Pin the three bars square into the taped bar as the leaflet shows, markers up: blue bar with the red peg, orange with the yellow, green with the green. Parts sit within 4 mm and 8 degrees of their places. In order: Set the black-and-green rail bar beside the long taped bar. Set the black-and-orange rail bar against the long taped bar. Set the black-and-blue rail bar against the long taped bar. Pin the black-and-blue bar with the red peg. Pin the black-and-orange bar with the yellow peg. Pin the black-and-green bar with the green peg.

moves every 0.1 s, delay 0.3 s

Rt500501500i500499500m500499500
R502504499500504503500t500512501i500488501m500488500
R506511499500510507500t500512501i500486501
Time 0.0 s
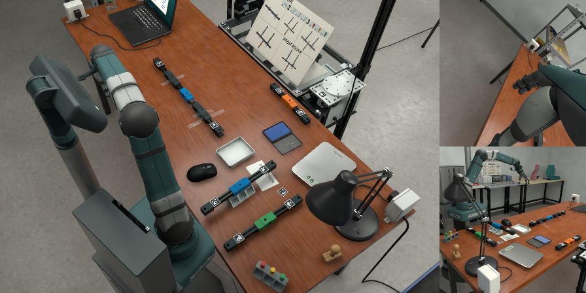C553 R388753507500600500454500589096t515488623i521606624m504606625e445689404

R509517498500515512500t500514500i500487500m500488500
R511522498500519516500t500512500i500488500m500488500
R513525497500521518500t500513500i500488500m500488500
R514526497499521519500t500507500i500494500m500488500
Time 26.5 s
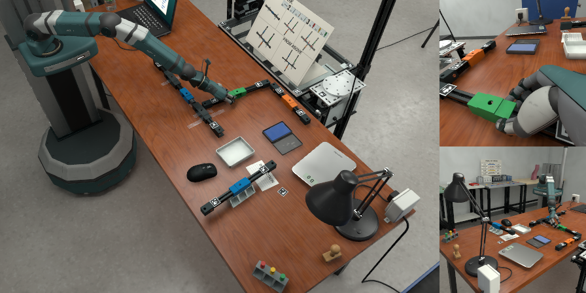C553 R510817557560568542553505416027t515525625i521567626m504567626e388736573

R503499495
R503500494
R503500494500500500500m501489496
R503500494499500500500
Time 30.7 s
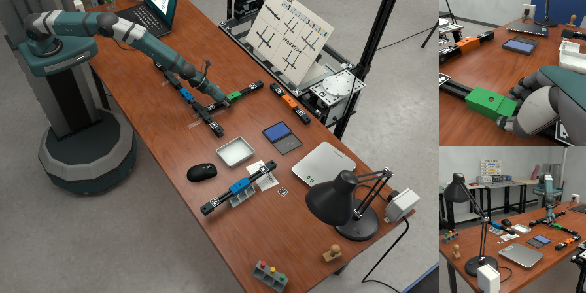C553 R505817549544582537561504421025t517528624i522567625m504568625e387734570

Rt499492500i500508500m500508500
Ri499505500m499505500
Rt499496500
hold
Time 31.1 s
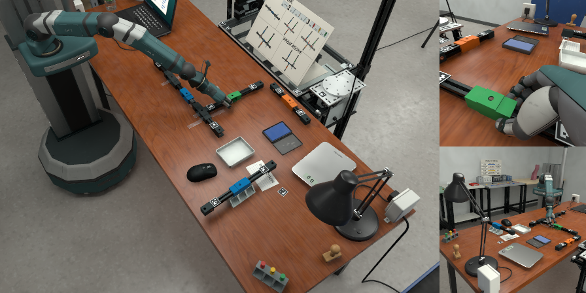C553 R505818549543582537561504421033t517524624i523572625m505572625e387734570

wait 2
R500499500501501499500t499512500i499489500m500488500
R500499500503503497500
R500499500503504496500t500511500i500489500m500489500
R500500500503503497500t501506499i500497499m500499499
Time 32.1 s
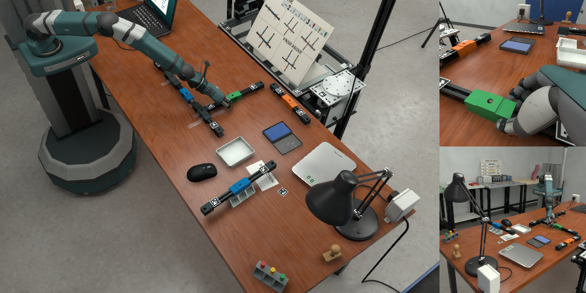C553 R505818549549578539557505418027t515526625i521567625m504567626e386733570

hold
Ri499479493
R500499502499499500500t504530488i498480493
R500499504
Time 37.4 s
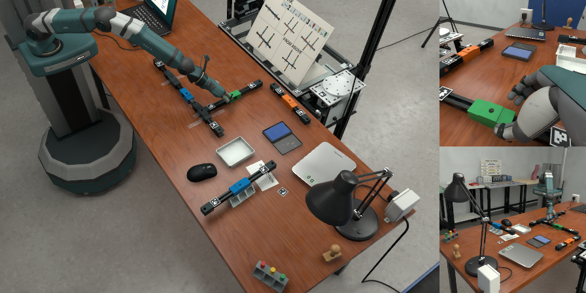C553 R504809550546580538559504419045t515517624i521577625m504577625e385728571

R446492469493500502500
R444495468493501503500
R444497468493501503500
R444496468493501503500
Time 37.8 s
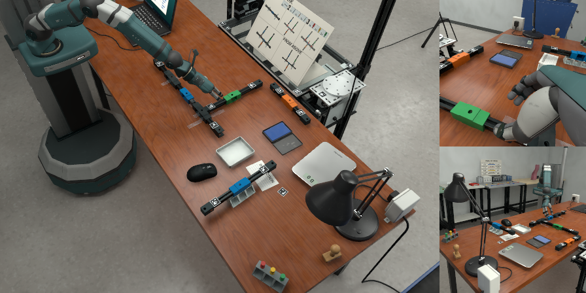C553 R490799542545583533559500419045t515517624i521577625m504577625e378711569

R443496467493502504500
R443496467494502504500
R444497467494503504500
R444497466494503504500
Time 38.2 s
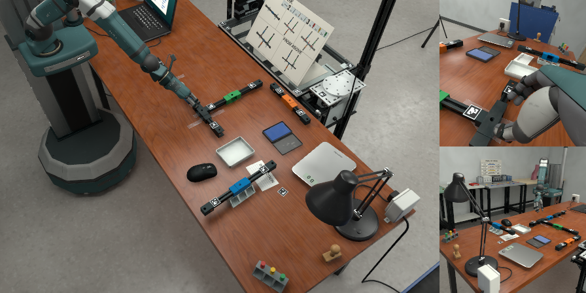C553 R466797528543587523557493418045t515517624i521577625m504577625e366696565

R444496466493503505500
R444496466494504505500
R443496466494505505500
R443496465494505505500
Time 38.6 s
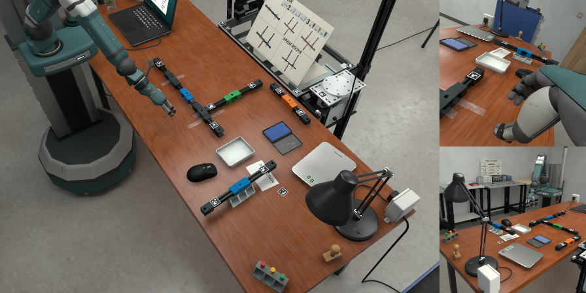C553 R442795514539591513554488417045t515517624i521577625m504577625e354687561

R443496465494505506500
R443496465494506506500
R443497465495506506500
R442497465495506506500
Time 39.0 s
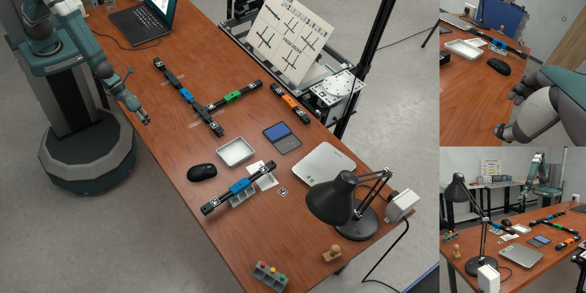C553 R418793501533594502549485414045t515517624i521577625m504577625e343681559

R442496465495507506500
R443495465495507506500
R442496465496507507500
R444497466496507507500
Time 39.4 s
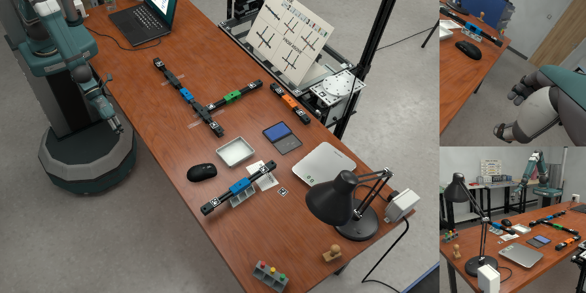C553 R394792487525596492543482412045t515517624i521577625m504577625e333677557

R453497471497505506500
R465498478498504505500
R479499487
R491500494499501501500
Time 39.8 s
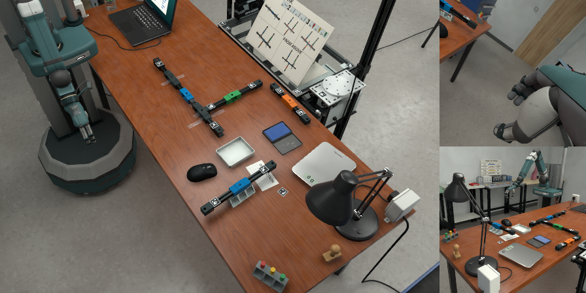C553 R371790473516598485536480409045t515517624i521577625m504577625e325676555

hold
hold
hold
hold
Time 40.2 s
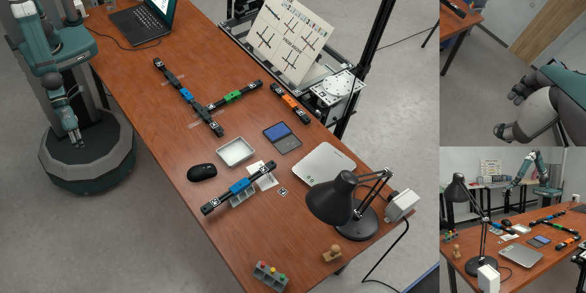C553 R364790469512598483534480408045t515517624i521577625m504577625e322676554

B500500501
B502500506
B504500513
R500500500 B506500521
B508500528
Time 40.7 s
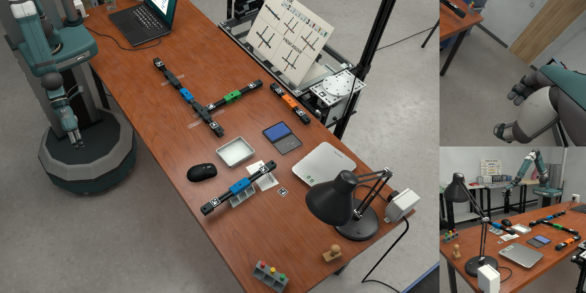C553 R364790469512598483534480408045t515517624i521577625m504577625e322676554

R500499501 B511500534
R501500500 B513500540
B515501547
R501500500 B516501553
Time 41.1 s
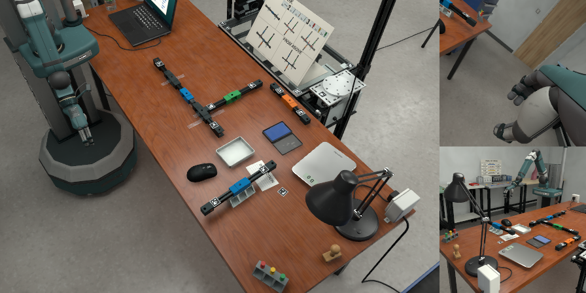C553 R373790471513598484539480410045t515517624i521577625m504577625e326676553

B518501558
B520501562
B521501567
B522501571
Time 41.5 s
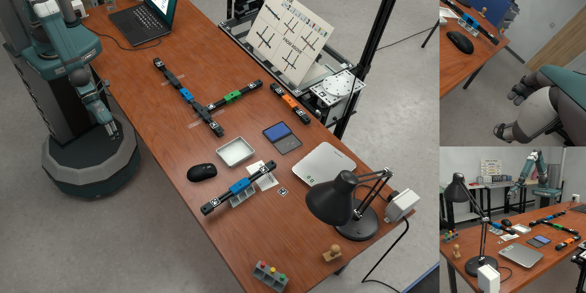C553 R397790479516598486553480418045t515517624i521577625m504577625e336676553

R500500501 B523502576
B525502580
B526502581
B526502582
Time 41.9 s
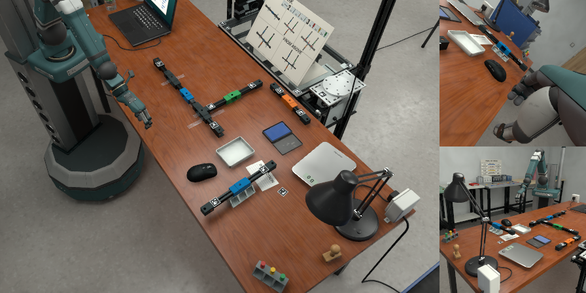C553 R426790495518598489568480430045t515517624i521577625m504577625e351676555

B526502584
R500499501 B526502585
B527502585
B527502586
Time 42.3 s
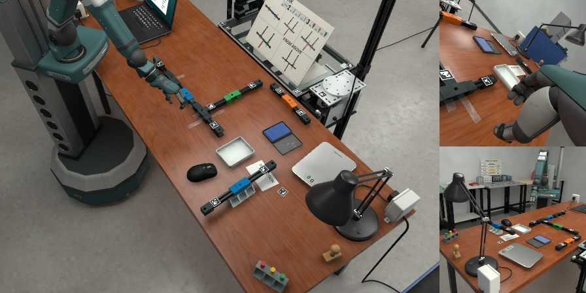C553 R456790521520598494584480449045t515517624i521577625m504577625e368676561

B526502585
B526502583
B525502581
B525502578
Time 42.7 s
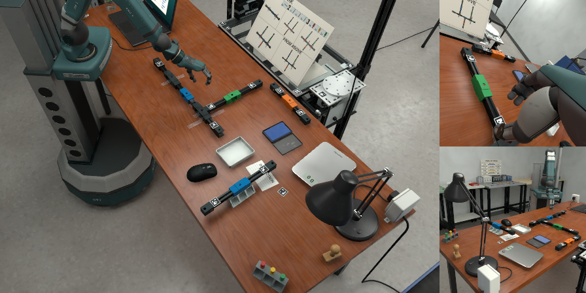C553 R479790556521598500594480472045t515517624i521577625m504577625e384676572

B524502575
B522502571
B521502567
B520502562
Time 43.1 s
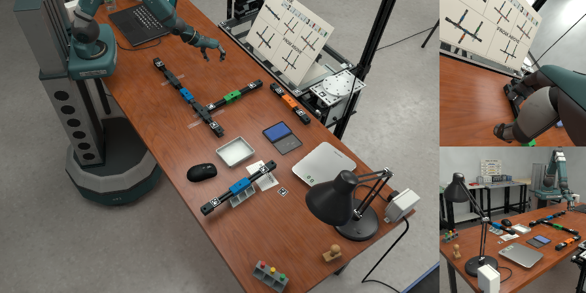C553 R492790593520598505598480495045t515517624i521577625m504577625e396676586

R500500500 B518502557
B516502552
B514501546
R500500500 B513501540
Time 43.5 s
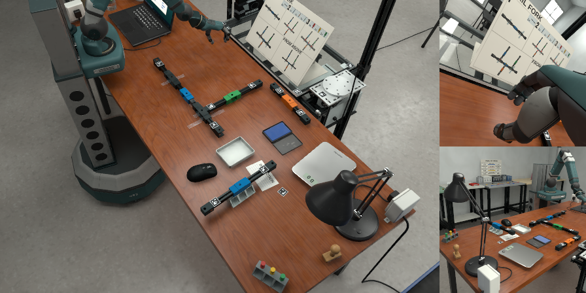C553 R496790625519598508597480514045t515517624i521577625m504577625e404676600

B511501534
B508501528
R500500500 B506501520
R500499499 B504501514
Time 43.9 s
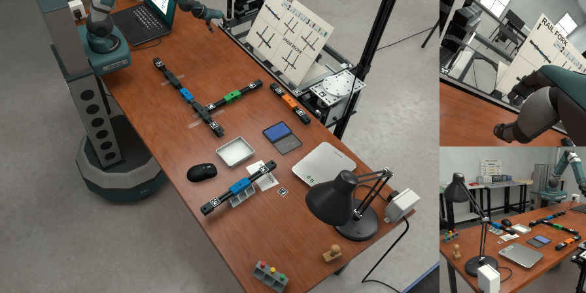C553 R495790646518598511594480527045t515517624i521577625m504577625e407676610

R501500499 B502501507
hold
hold
hold
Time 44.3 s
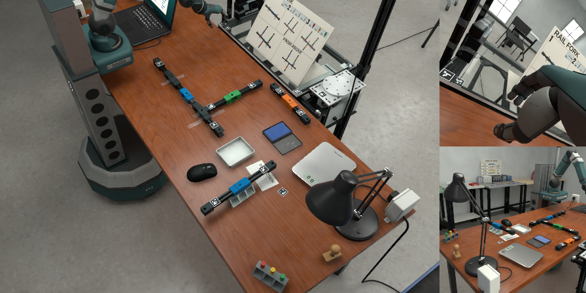C553 R494790655517598512593480532045t515517624i521577625m504577625e409676614

R511502487497500499500 B500500500
R523503472494501498500
R533505461491501497500
R538505455490501496500
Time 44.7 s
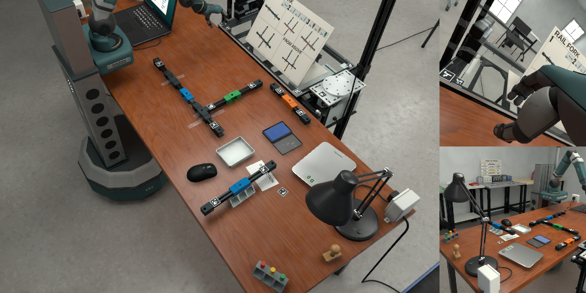C553 R495790654518598511593480532045t515517624i521577625m504577625e409676615

R540506452489501497500
R541506451489500497500
R541506451488500497500
R540505450488499497500
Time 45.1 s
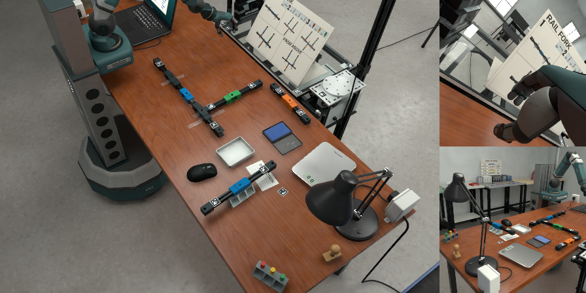C553 R509792637522598498592480533045t515517624i521577625m504577625e415679611

R540505450488499498500
R541506450488499498500
R541506451488498499500
R540506451488498499500
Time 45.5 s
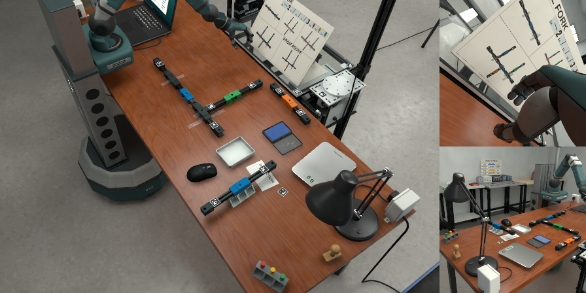C553 R526794616525595482591483537045t515517624i521577625m504577625e425685606

R540506451488497499500
R540506451488497499500
R541506451488497500500
R541506451488496500500
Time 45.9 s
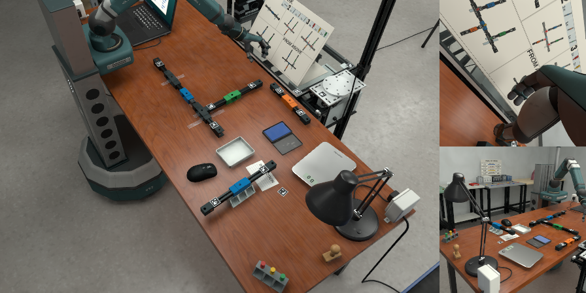C553 R543797595526591467590489542045t515517624i521577625m504577625e435694599

R540506452488496500500
R538506454489496500500
R532505462491496500500
R523504472493497500500
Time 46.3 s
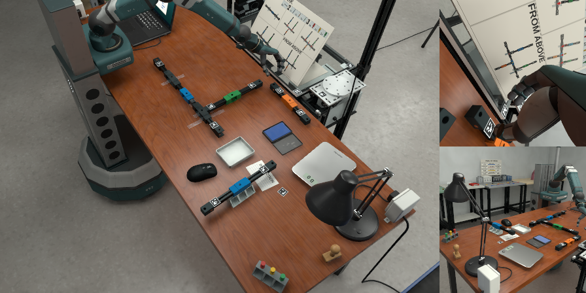C553 R560799574527584453588498548045t515517624i521577625m504577625e445708592

R512502485
R504500495
hold
hold
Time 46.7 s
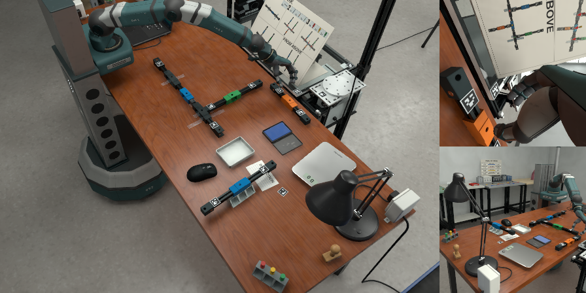C553 R572801559528578445585505552045t515517624i521577625m504577625e452726585

R499515491499501500500
R499529483499502500500
R499535486
R499530493500501499500t500503500i500496500m500497500
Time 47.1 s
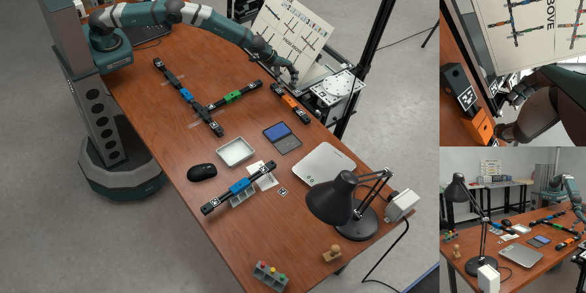C553 R573801559529578444585505552045t515517624i521577625m504577625e452728585

R499522497t501508499i500495499m500497499
R500514499t500503500i500497500m500497500
R500507500t501510499i500494499m500496499
Rt500498501i500501501m500500501
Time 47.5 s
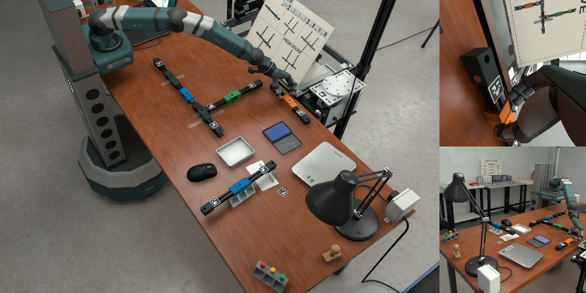C553 R572815554528578444586505550042t515518624i521575625m504576625e454736583

Rm500501500
hold
Rt500505500i500493500m500494500
R500500500501501501500t500508500i500491500m500491500
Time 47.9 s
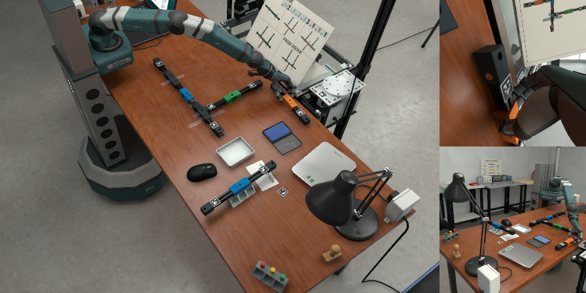C553 R572818553528578443587505550034t516523624i521572625m504573625e454739582

R501500500502501501500t500510498i500494498m500498499
R500500500501501501500t501519495i500489497m500496498
Rt503529489i500482494m500493497
Rt503529489i499480493m500491497
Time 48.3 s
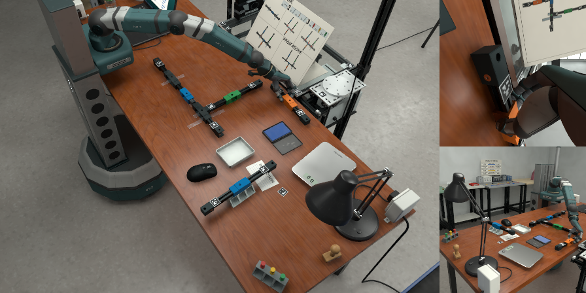C553 R572818553527578444587505549028t515525625i521568626m504568625e454740582

R500498500t503529489i499478493m500489497
R500485500
R500471500
R497463499m501490496
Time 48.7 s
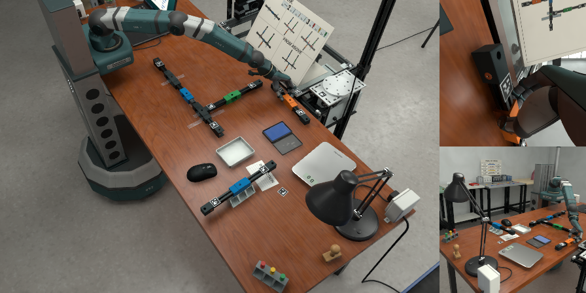C553 R572818553526579444587505549024t516529624i521568625m504568624e454740582

R491464497500501500500
R474471492500502500500
R457479487500503500500
R445487483500504500500
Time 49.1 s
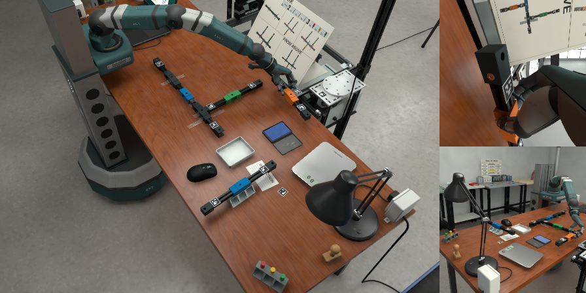C553 R571806553526579444587505549024t516528624i521568625m504568625e453733583

R440492480500505500500
R438494479500506501500
R437494478501506501500
R437495478500507501500
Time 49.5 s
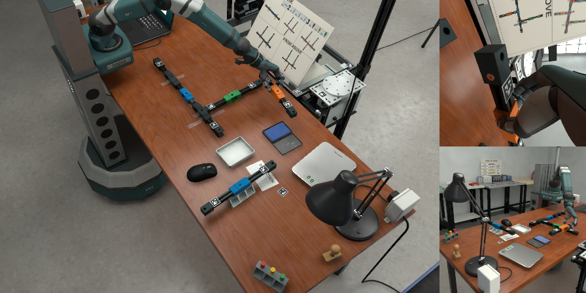C553 R552798548524579443589505545024t516528624i521567625m504568625e444710581

R437495478500507501500
R437494478500507501500
R438494478500508501500
R437494477500509501500
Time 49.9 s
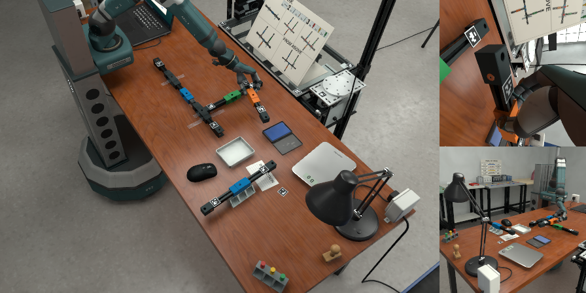C553 R526796540519579441593504536024t516528624i521567625m504568625e431693579

R437495477500509501500
R438494477500510501500
R440495478500510501500
R449496481500509501500
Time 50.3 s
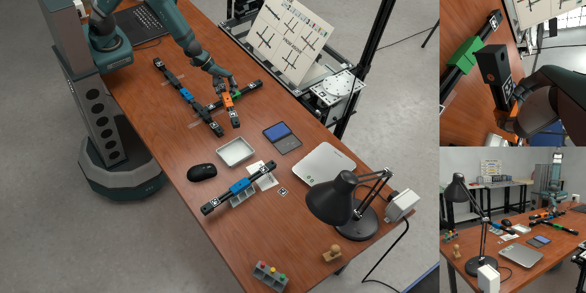C553 R499793532512579440597505526024t516528624i521567625m504568625e417682578

R462497485499507500500
R479498491
hold
R498500497
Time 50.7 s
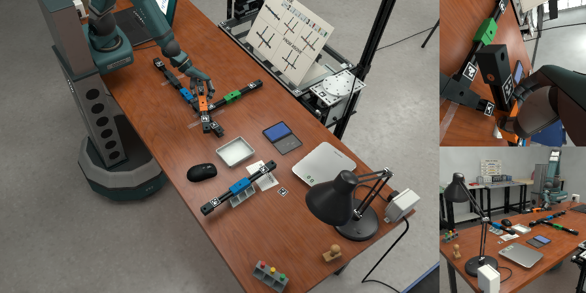C553 R477791525504579439599505513024t516528624i521567625m504568625e404675578

hold
hold
hold
hold
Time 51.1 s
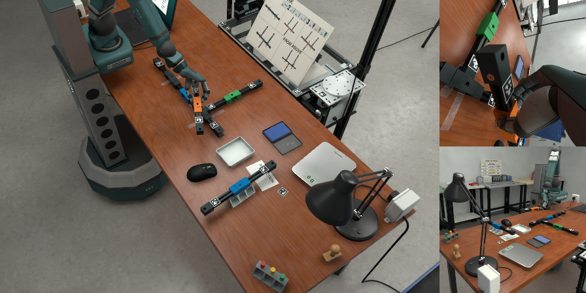C553 R473791524503579438599505511024t516528624i521567625m504568625e402674578

R499499499
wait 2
Rt504530488
hold
B499500501
B495500506
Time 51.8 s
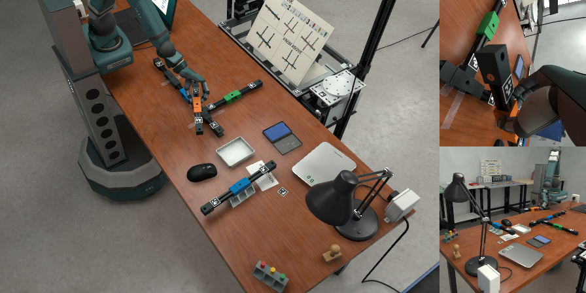C553 R473791524503579438599505511024t516528624i521567625m504568625e401674578

B490500512
B485500520
B480499526
R500500500 B474499533
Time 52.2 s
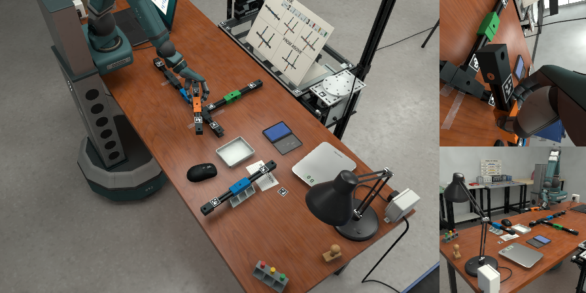C553 R473791524503579438599505512024t516528624i521568625m504568625e401674578

B469499538
R500499500 B464499543
B460498550
B456498555
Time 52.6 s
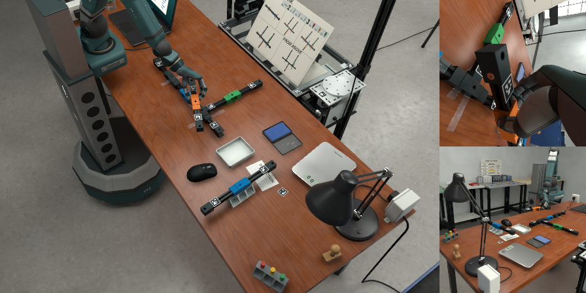C553 R470791528508579439598505520024t516528624i521568625m504568625e395674576

B452497559
R500500500 B448497563
B444496567
B441496570
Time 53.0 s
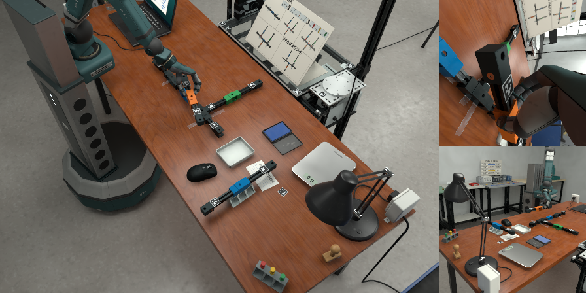C553 R464791535518579441594505534024t516528624i521568625m504568625e383674572

B438496575
R499499500 B436495577
B434495581
B432495582
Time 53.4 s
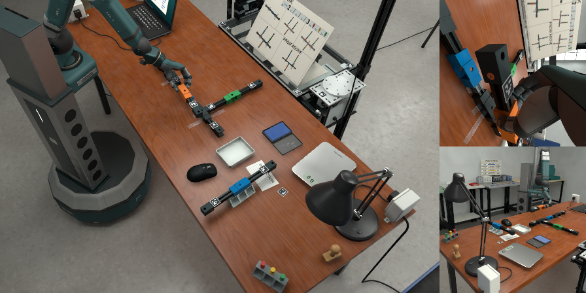C553 R455791543529579446585505553024t516528624i521568625m504568625e368674562

B431494583
B430494585
B429494584
B429494584
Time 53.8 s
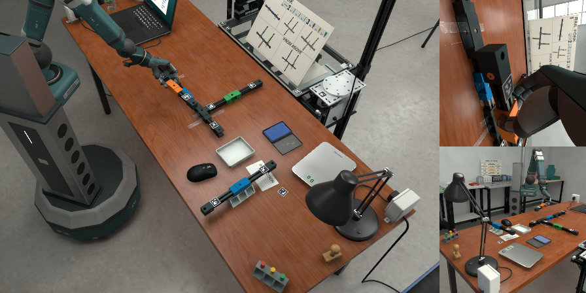C553 R443791548540579453571505570024t516528624i521568625m504568625e353674547

B429494585
B430494584
B431494582
B432494581
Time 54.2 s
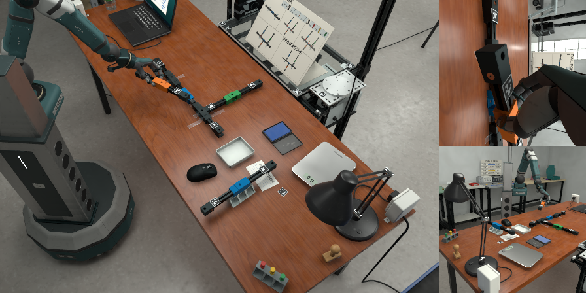C553 R426791552552579467548505587024t516528624i521568625m504568625e341674528

B434495579
B437495575
B440495573
B443495569
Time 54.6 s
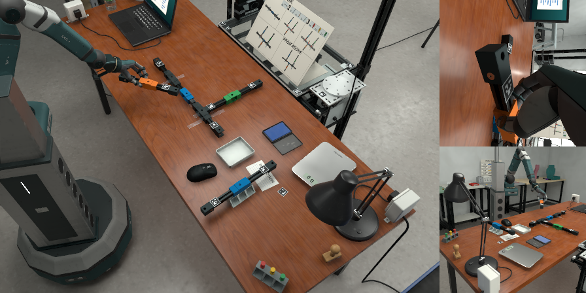C553 R413791551558579479528505596024t516528624i521568625m504568625e335674506

B445496565
R501500500 B449496560
B453496555
B457497550
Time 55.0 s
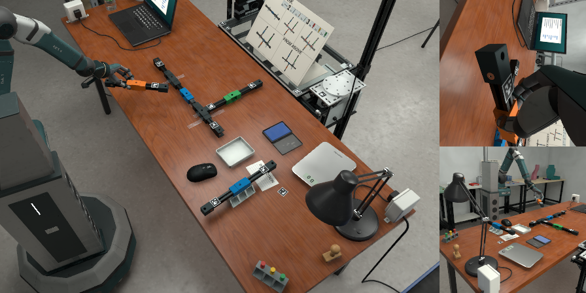C553 R399791547561579494503505600024t516528624i521568625m504568625e334674486

B462497542
B467498537
R500500500 B471498530
B476499523
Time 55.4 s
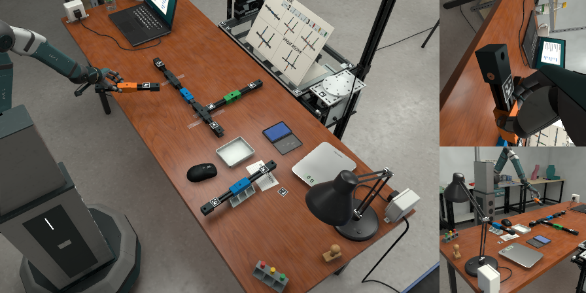C553 R390791542561579505486505599024t516528624i521568625m504568625e337674471

B481499518
R501499500 B486499512
B492499508
B496499503
